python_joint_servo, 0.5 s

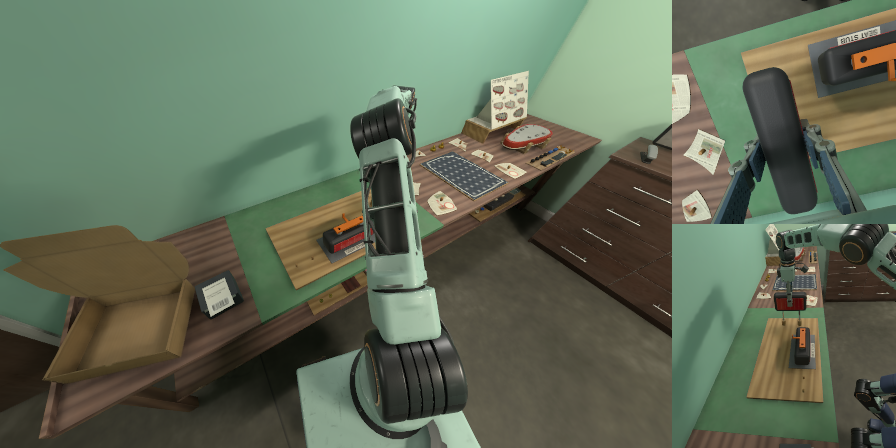R joints 9 56 -34 55 28 77 128, 626 -259 182, -1 0 -100, -26 96 0, 46. Torso joints 245. Base. Camera -3 113 698, 65 -18 -74, -27 -96 0
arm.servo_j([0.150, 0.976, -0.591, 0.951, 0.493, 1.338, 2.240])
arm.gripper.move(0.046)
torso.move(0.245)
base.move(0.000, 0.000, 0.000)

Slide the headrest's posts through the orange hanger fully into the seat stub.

arm.servo_j([0.101, 0.827, -0.573, 1.042, 0.417, 1.376, 2.030])
arm.gripper.move(0.032)
